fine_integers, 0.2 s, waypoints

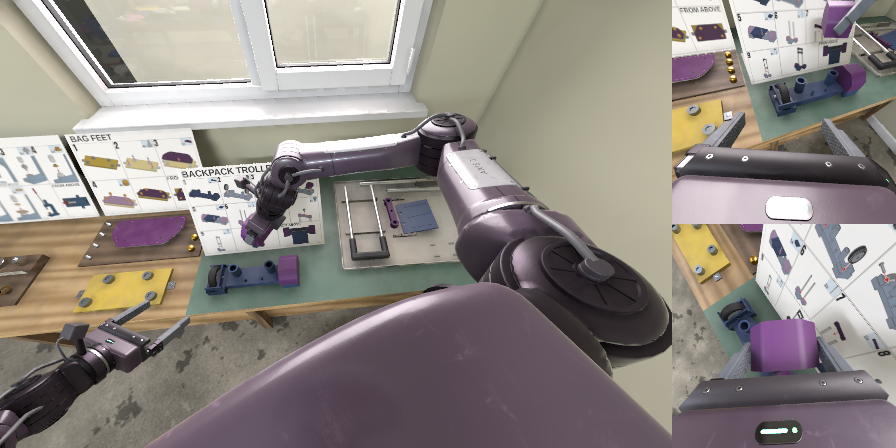R 549 -30 176, 36 33 -87, 61 -79 -5, 88. L 449 255 141, 55 -61 -56, -74 -67 0, 110. Base. Head -30 54. Camera 118 -35 711, 50 -30 -81, -50 -87 0
54926,-2986,17620,-27042,-9059,-6782,8820,44884,25490,14144,22717,-10126,11991,11000,0,0,0,-5253,9436

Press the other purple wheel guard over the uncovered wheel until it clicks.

54939,2999,16372,-25767,-11078,-6902,7822,44878,25460,14148,22719,-10145,11971,11000,1,-1,-2,-5234,9435
